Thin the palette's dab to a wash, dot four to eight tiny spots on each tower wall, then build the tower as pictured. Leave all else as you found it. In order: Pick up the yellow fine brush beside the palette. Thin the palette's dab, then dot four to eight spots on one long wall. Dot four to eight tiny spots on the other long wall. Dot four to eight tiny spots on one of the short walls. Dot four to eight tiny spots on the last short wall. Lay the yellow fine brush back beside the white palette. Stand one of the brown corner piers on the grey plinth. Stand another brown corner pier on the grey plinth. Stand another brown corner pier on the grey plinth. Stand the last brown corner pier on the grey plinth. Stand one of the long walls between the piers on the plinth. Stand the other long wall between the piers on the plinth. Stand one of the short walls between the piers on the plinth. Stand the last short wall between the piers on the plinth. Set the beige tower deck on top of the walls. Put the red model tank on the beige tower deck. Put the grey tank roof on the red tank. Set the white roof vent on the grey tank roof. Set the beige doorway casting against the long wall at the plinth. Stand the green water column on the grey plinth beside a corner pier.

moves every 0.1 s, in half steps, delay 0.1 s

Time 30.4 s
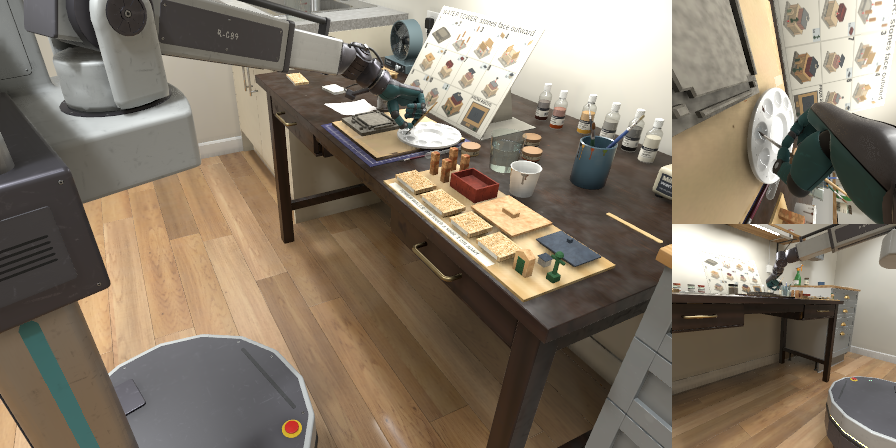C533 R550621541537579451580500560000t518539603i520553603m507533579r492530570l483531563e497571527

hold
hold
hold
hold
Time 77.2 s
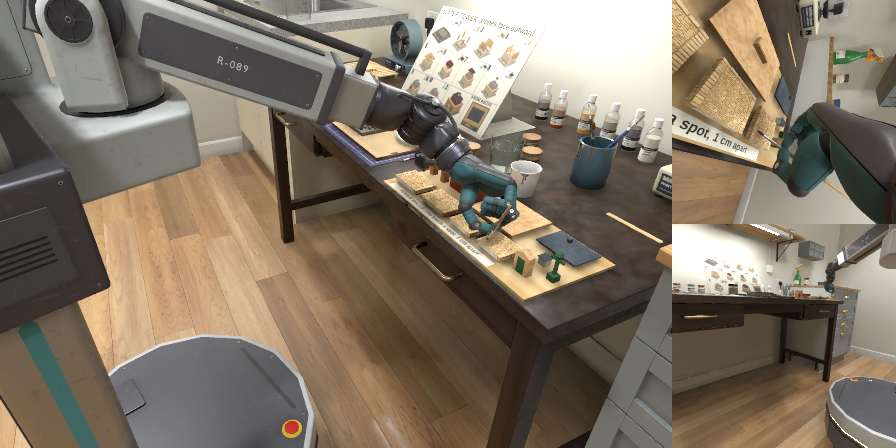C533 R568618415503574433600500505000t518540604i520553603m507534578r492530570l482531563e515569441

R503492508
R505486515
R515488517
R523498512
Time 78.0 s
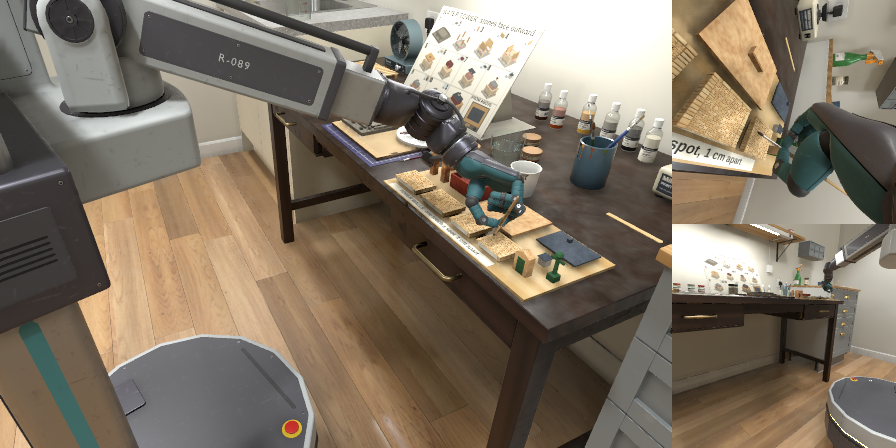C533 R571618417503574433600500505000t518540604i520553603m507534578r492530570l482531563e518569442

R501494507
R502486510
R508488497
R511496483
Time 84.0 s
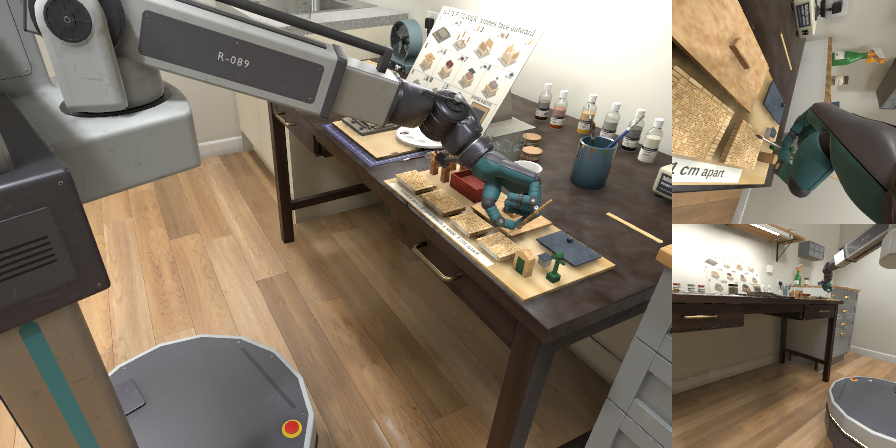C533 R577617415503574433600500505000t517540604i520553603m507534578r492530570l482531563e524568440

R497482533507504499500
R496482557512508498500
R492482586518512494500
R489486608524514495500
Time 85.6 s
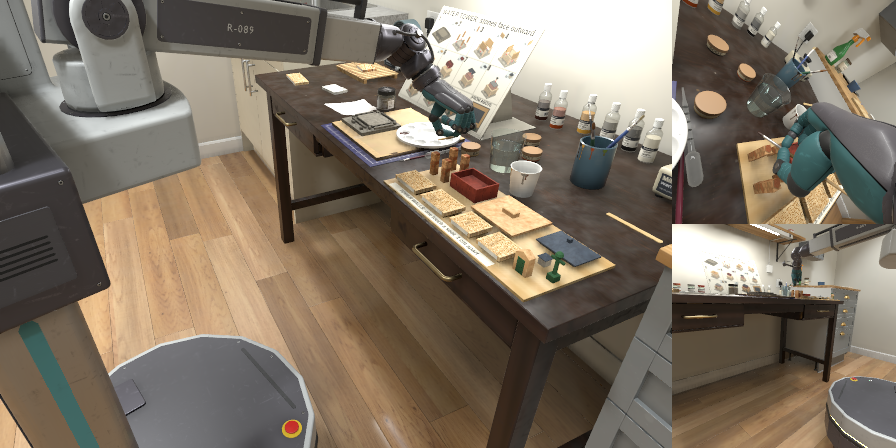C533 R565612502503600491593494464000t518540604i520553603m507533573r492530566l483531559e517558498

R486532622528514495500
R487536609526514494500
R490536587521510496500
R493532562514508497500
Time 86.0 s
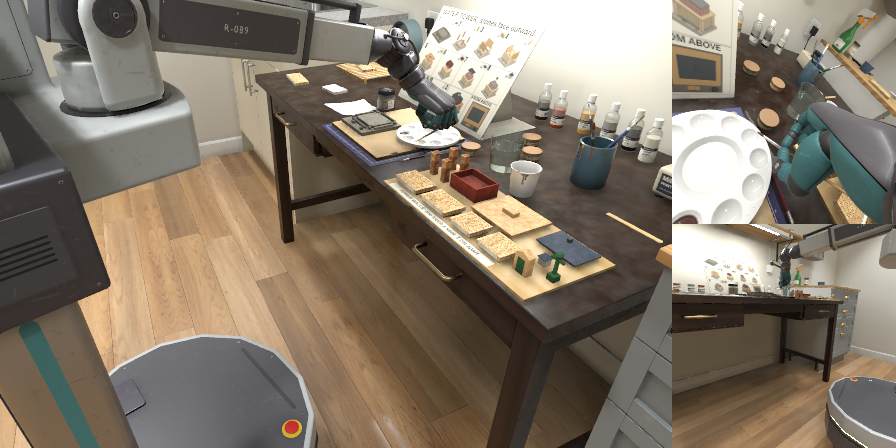C533 R562618528507599509588498453000t518540604i520553603m507533573r492530566l483531559e515564516

R496524535509504499500
R498514514504502500500t501504497i501497498r499500499
R501506503t500503498i500498499m500500501r499500501l501500502
Rm500500503r499500502l501500503
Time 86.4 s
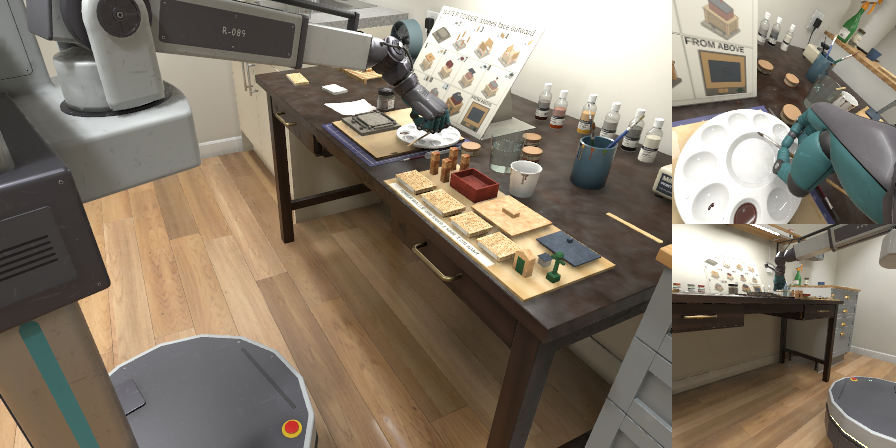C533 R561623538509598516586500450000t518540604i520553603m507533573r492530566l483531559e514568522

Rm500500504r500500502l501501504
Rr500500502
hold
hold
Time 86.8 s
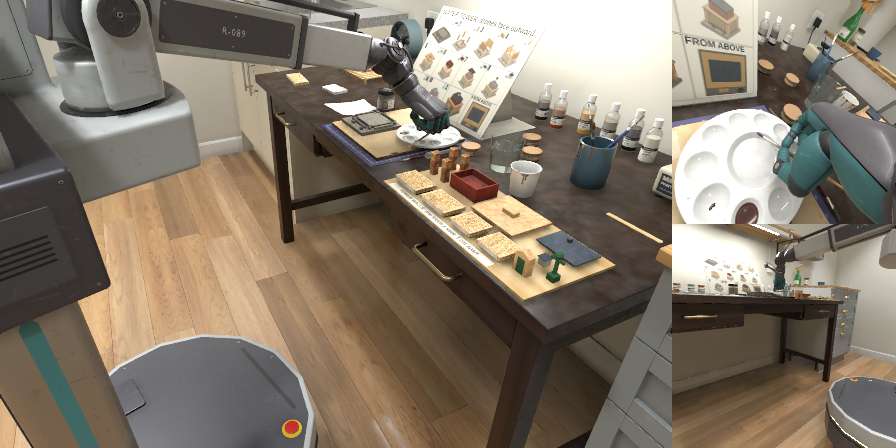C533 R561624538509598516586500450000t518539604i520553603m507533577r492530569l483531562e514568522

hold
R501504498503494499500
R501510498506488496500
R501514498508486497500
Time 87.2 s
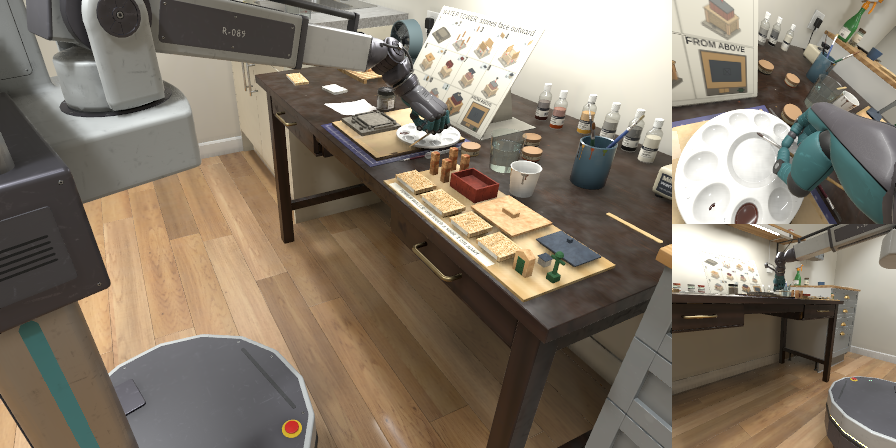C533 R561624538509598517587500451000t518539604i520553603m507533577r492530570l483531562e513569522

R501516498508486497500
R501512498505490498500
R501508498
R502504501
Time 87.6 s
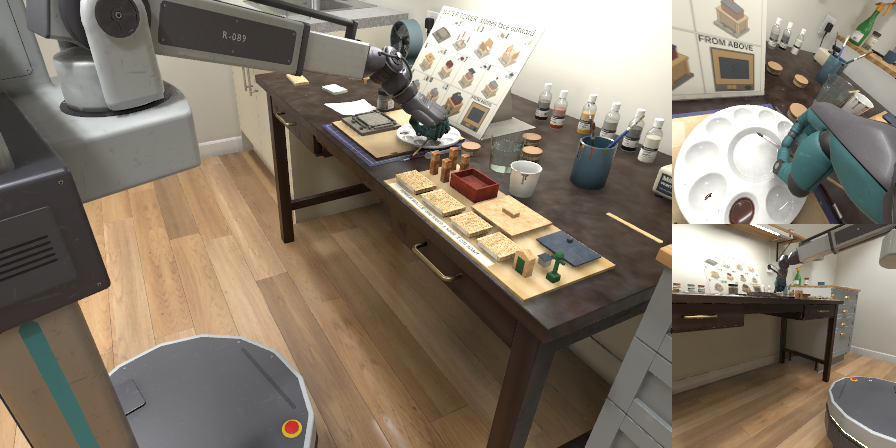C533 R561627537510597522591500459000t518539604i520553603m507533577r492530570l483531562e512572517

R502502501
hold
hold
Ri500499499
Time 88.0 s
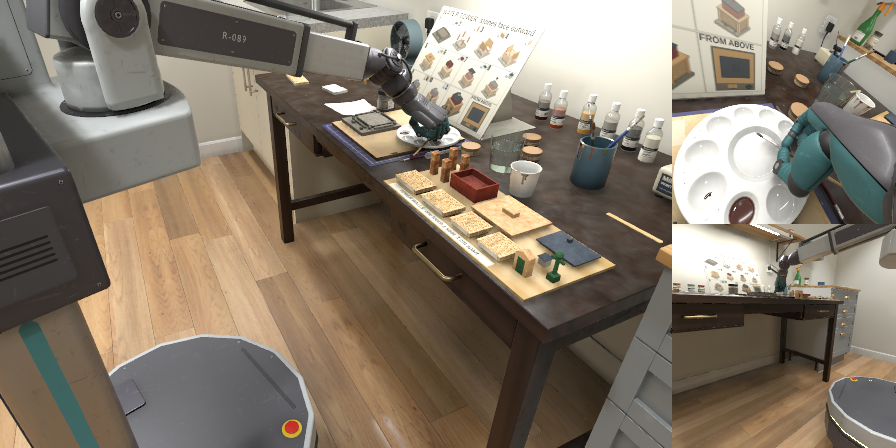C533 R561627538510597523591500459000t518540604i520553603m507533577r492530570l483531562e512572517

Rt500501500i500499500l500500501
R501494498t500499500i500501500l499500500
R503486499l501500500
R502470501t500498500i500501500l501500500
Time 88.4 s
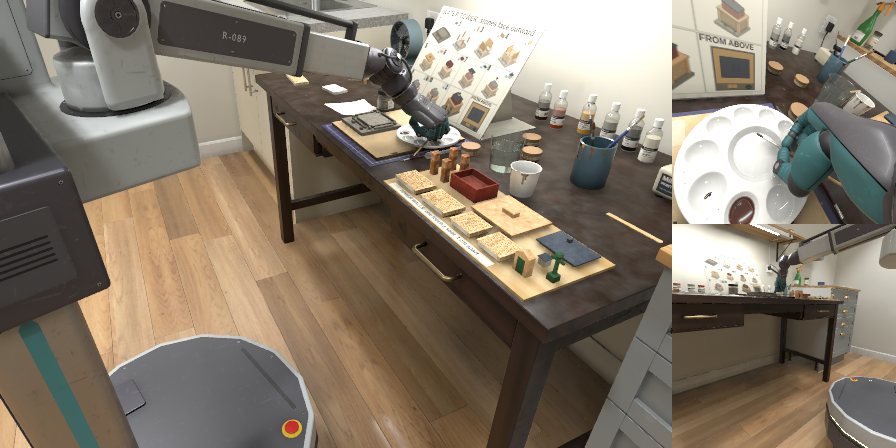C533 R561627537510597523591500459000t518539604i520553603m507533577r492530570l482531562e512572517

R502456501t500495500i499506501m500501503r500501503l500501502
R501452498t500492500i499509501m500501505r500500505l500501504
R501462498i499508501m499501505l500501504
R502478501t500497501m499501505r499501505l500501505
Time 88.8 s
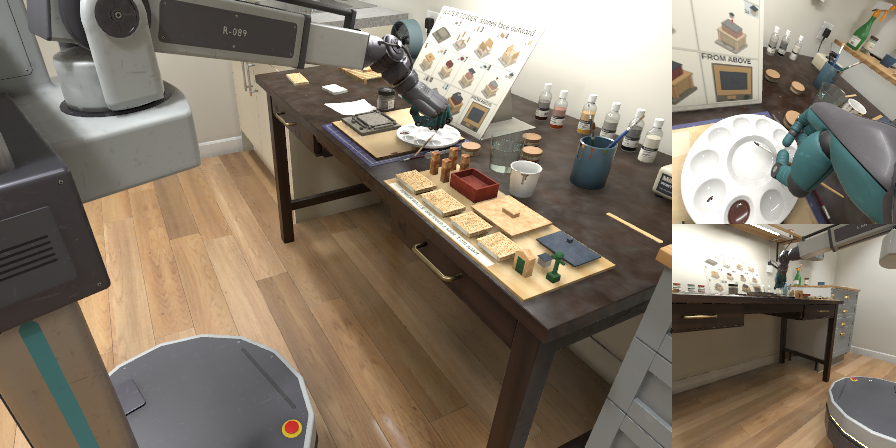C533 R561619537510597523591500459000t518535604i519559604m507534580r492530572l482532564e512565516

R502492501t500500501l500500505
Rt500501500m500501503l500500504
Rm500501502r500501501l500500502
Rm500502502
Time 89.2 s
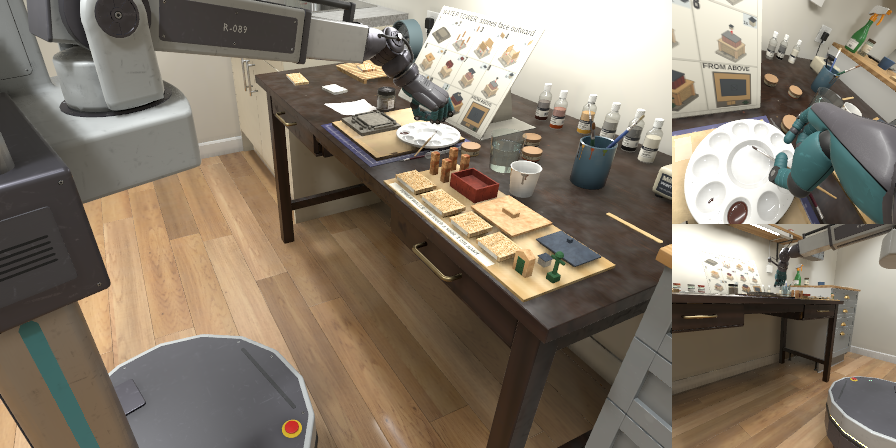C533 R561616538510597523591500459002t518532604i518563604m506535585r491531578l482532570e512562516

hold
Rm500501501
Ri500501501
Rt500495506i498507508
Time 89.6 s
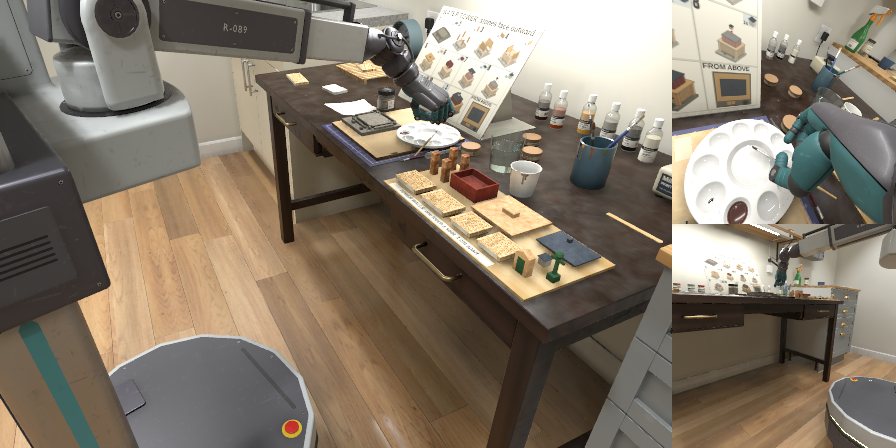C533 R561616538510597523591500459003t518532604i518563604m506536587r491532578l482532570e512562516

Rt500482515i497521515
Rt499467517i497533513
Rt499465511i499531505
Rt498475504i500517500
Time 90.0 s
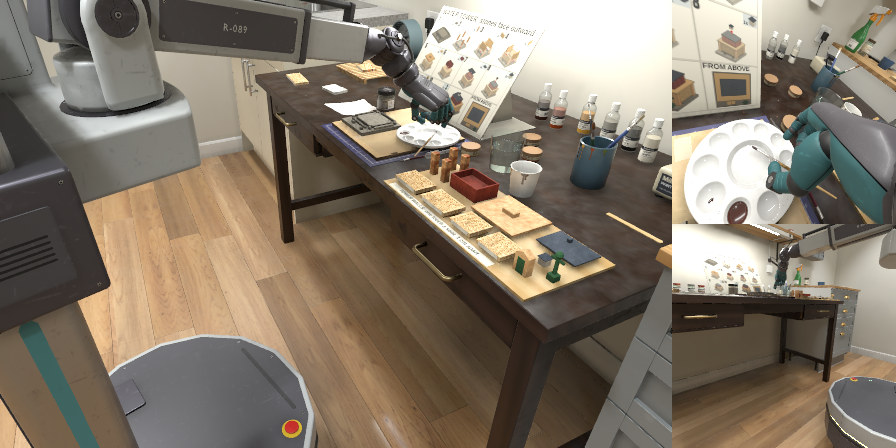C533 R561616538510597523591500459030t518515618i515584619m506536587r491532578l482532570e512562516

Ri501508498
Ri500503499
Rt499498500
R501500498500498500500t499502500i500499501
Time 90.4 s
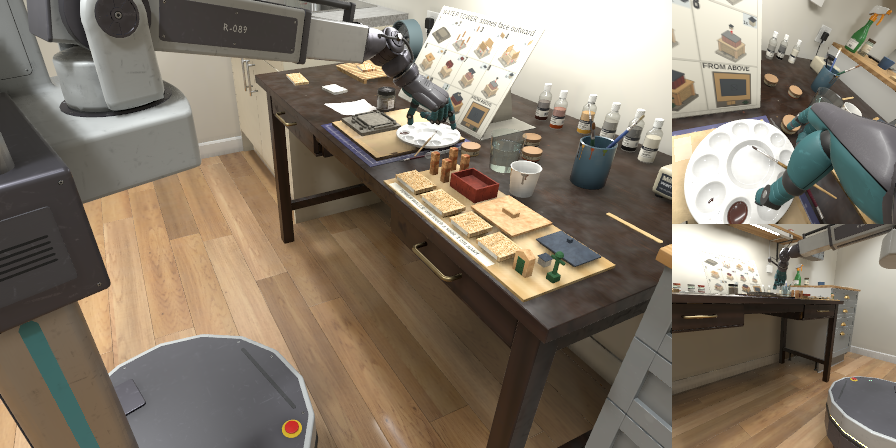C533 R561616538510597523591500459064t516491622i516603619m506536587r491532578l482532570e512562516

R500500494498496499500t500506500i500495502
R500498485498492499500t500509500i500492503
R499494476496486498500t500511500i500491503
R500492470494482500500t500510500i500490502
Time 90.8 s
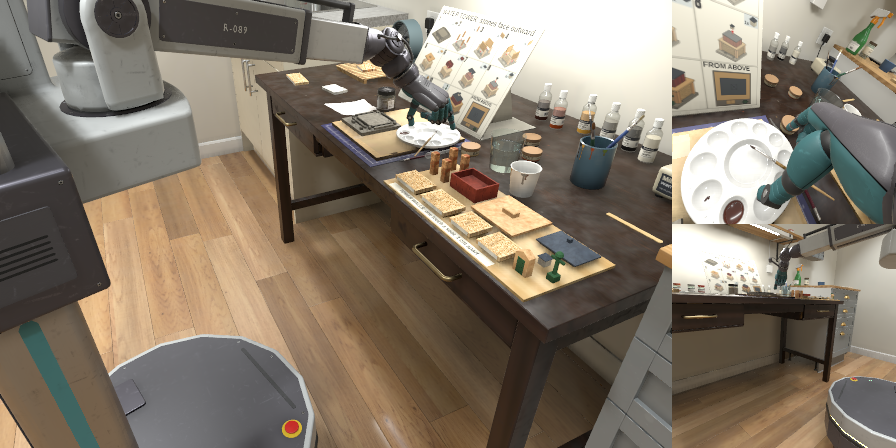C533 R561616536509597522593500462057t515496622i516598620m506536587r491532578l482532570e511562515

R498492462494478500500t500511500i500490502
R498492458494474500500t500510499i500490501
R497490455491474501500t500508500i500491501
R497490455491474501500t500506500i500491500
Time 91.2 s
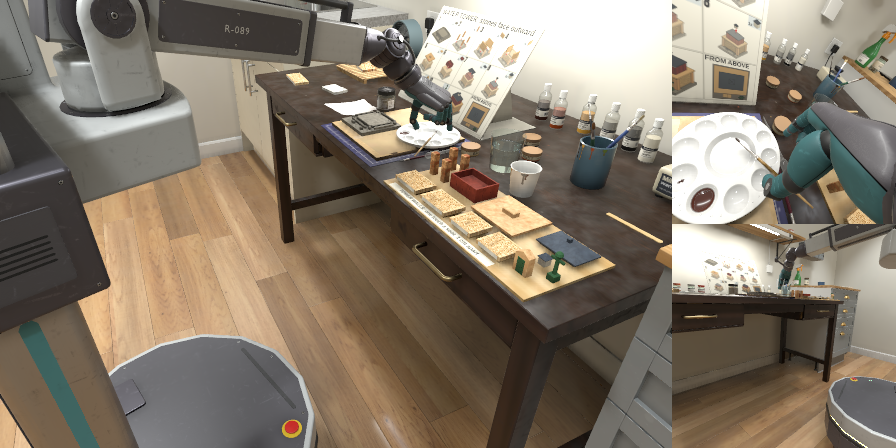C533 R560614528507598519597498477037t515509622i516586623m506536587r491532578l482532570e511561505

R499490456492474499500t500505500i500490500
R498490458494474500500t500505500i500489500
R496490457493474501500t499506500i499495500
R497490455491474501500t500507500i499496500
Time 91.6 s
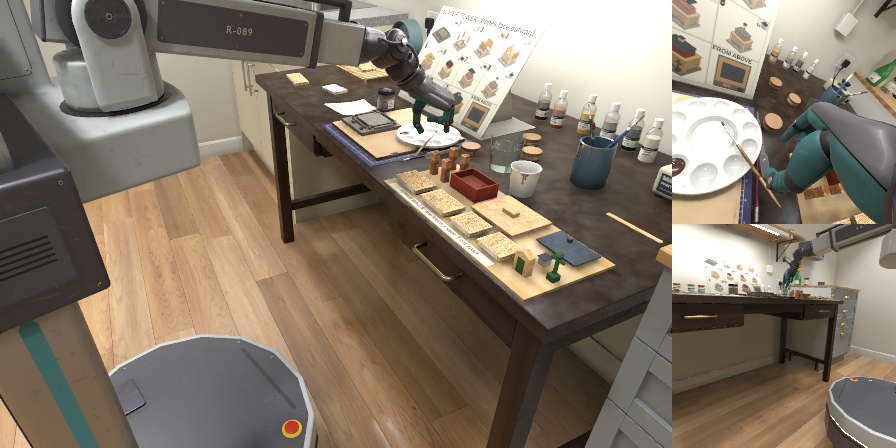C533 R559612519504599514600497497024t515516622i516574623m506536587r491532578l482532570e510558494

R499490456492474499500t500507500i500497500
R499490456492474499500t500507500
R498492458491474501500t500506498i501489498m500499499r500499499
R496492457491474501500t500500499i500499500m499500500r500499500
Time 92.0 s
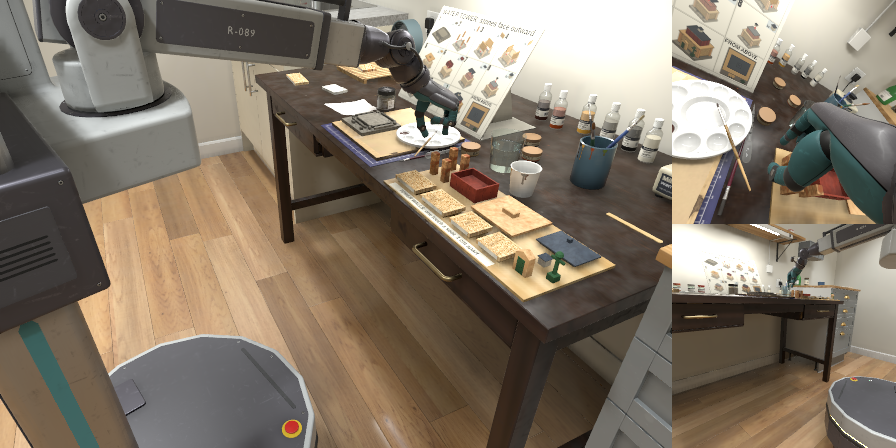C533 R558610510502600509599497516014t515524622i515569623m506536587r491532578l482532570e510556484

R496490457493474501500t500499500i499500500m499500500
R498490458494476500500t501509498i501493499m500500498r500500498l501500499
R498494462494478500500t502519495i503482496m501498496r500499496l501499496
R498496469494482500500t500500501i500503501m501500501r500501500l500500501
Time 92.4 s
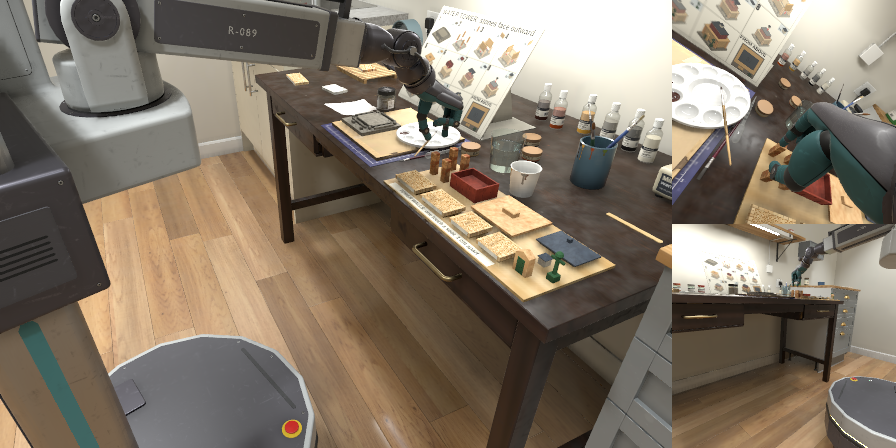C533 R557608501500600504594498534008t515527621i515565623m506536586r491531578l482532570e511553474

R500496480496488500500
R500498489497492501500i498513502r500501502
hold
R501500498
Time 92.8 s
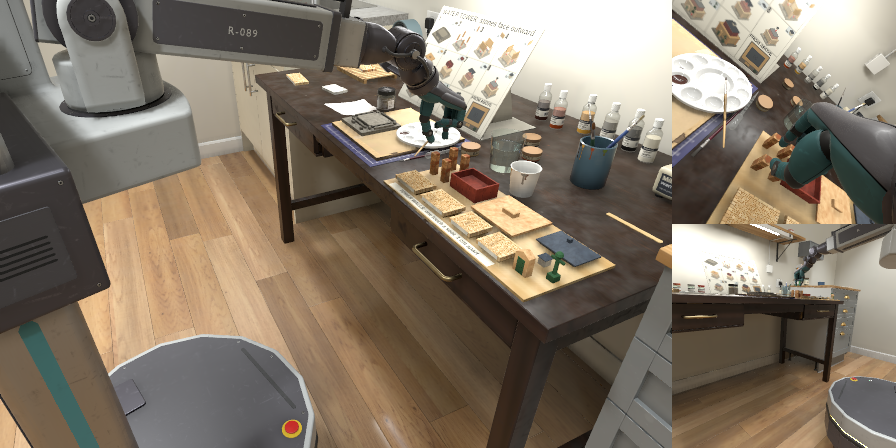C533 R557607496500600501590499543008t515528622i516567623m507536587r492532578l482532570e511552469

hold
hold
hold
R502508501
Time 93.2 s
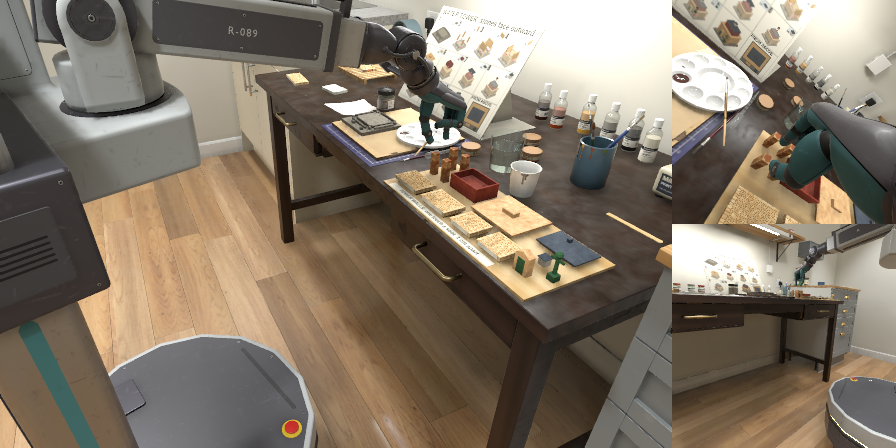C533 R557607495500600500590500544010t515527622i515568623m507536587r492532578l482532570e511552469

R500516500500502500500
R498528499499502502500
R497536501499502502500
R499536502499502502500
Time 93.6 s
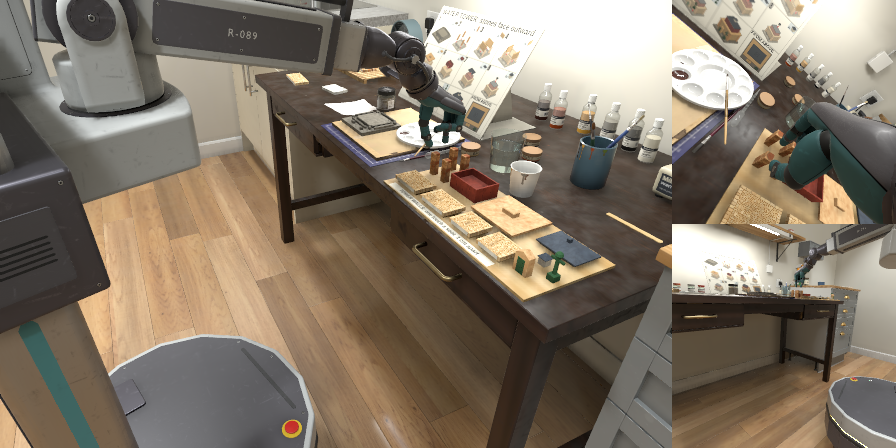C533 R556610495500600500590500543010t515527622i515568623m507536587r492532578l482532570e511554469

R500532500
R500524500500502500500
R500516500
hold
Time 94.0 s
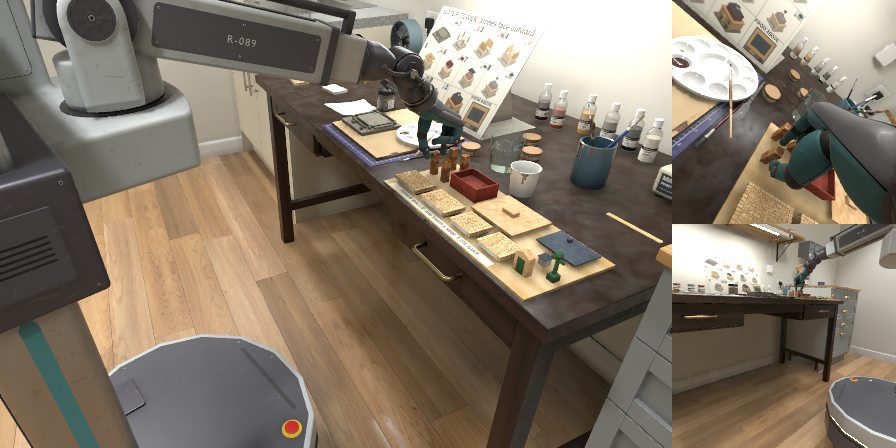C533 R556617495499600500591501542010t515527622i515568623m507536587r492532578l482532570e511560470

hold
hold
R502500501t500505500i500495500
Rt500506500i501494499
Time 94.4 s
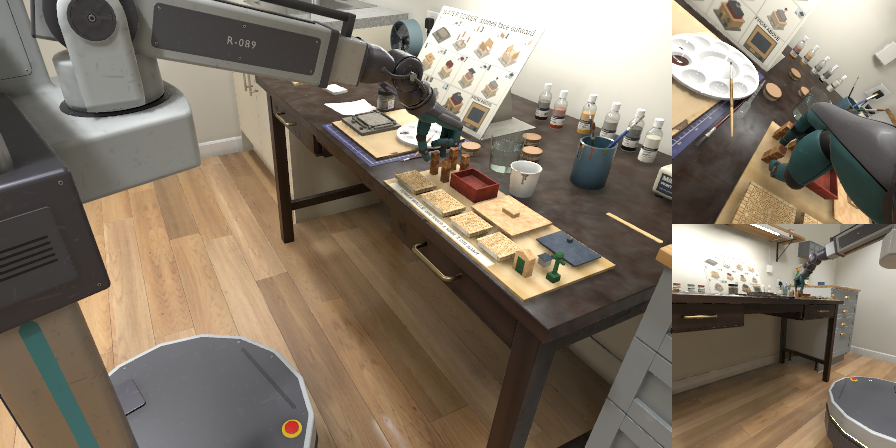C533 R556618495499600500591501541010t515527622i515568623m507536587r492532578l482532570e511560470

Rt500506499i501494499
Rt500505500
Ri500502500
hold
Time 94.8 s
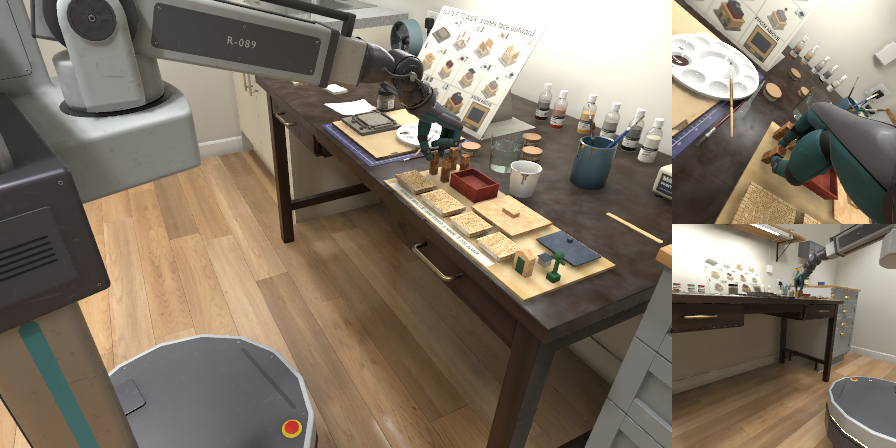C533 R556618495499600500591501541000t515533622i516561622m507536587r492532578l482532570e511560470

hold
Ri500497500
Rt500503499i499504501
Rt500508497i500499500m500499497r500499497l501500498
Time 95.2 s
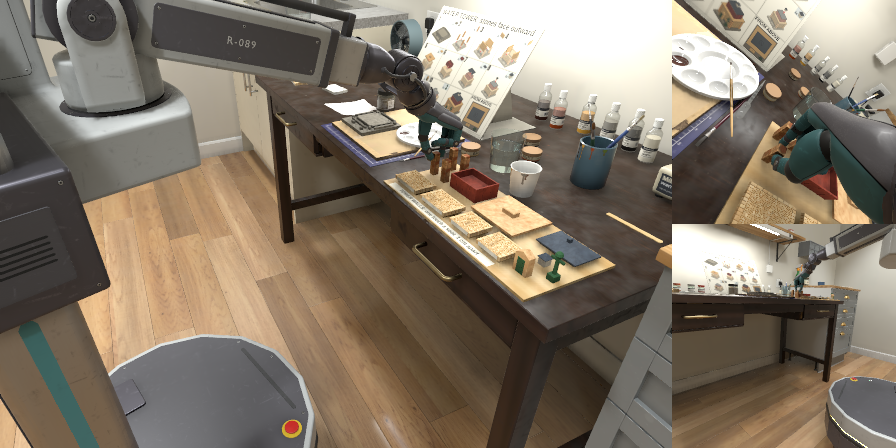C533 R556618495499600500591501541000t515535622i516564622m507536587r492532578l482532570e511560470

Rt501512495i501493498m500498496r500499496l502499496
Rt501513496i501490498m500498496r500499496
Rt501511497m500498496r500499496l502499496
Rm500498496r500499496l502500496
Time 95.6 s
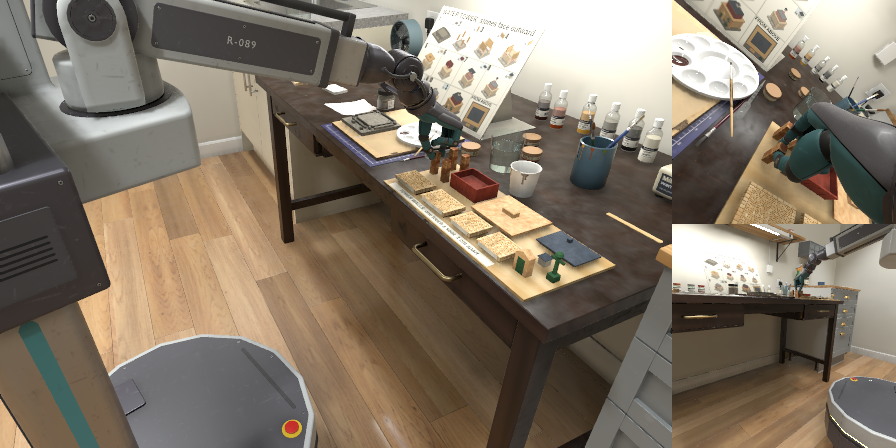C533 R556618495499600500591501541000t515540621i516564622m507535584r492531575l483531567e511560470

R501498503m500498496r500499496l501499496
R500492506i502490498m500498496r500499496l501499496
R496484520m500498496r500499496l500500497
R489476541m500499496r500499496
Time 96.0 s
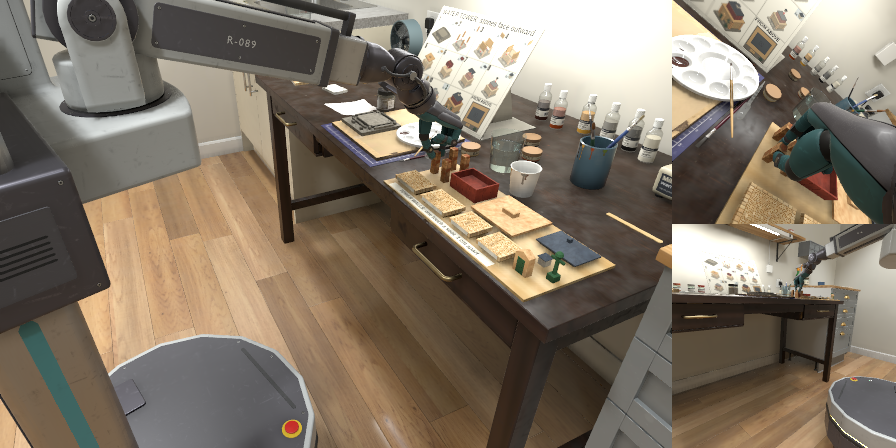C533 R556617496499600500591501542000t515540621i515564622m506534582r492530571l484530562e511560470

R481470570m500499496r500499496l500500498
R474470598i501490498m500499496r500499496l500500498
R468476619m500499496r500500496
R465482631t501510496m501499496l500501499
